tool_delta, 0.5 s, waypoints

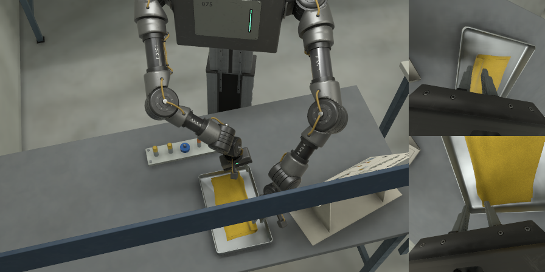R 102 1627 904, 25 97 5, -94 25 -21, 34. L 154 1627 697, -26 97 -6, -94 -26 -21, 21. Base. Camera 1690, -2 84 55, 100 3 0

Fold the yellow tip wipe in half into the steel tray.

R457504409501500500545 L457548423500500500559
